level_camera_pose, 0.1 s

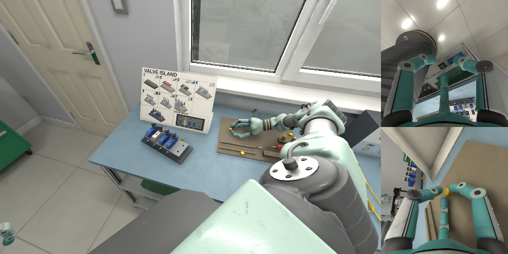R 236 594 567, -91 36 21, 35 93 -9, 20, tips 0 -13 146, 19 9 146, -18 9 146. L -454 433 32, 0 100 -1, -93 0 37, 41, tips 0 28 146, 25 -14 147, -25 -15 147. Base. Head -38 46. Camera 1393, 0 72 70, 100 0 0
R559648392409536521535593491020t500500500i500500500m500500500 L386608258500600499407500537041t500500500i500500500m500500500 B500500500 E500500

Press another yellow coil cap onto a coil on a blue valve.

R563647391410537521536593490038t500491501i507507501m493506501 L387608258500600499407500537042m499500500
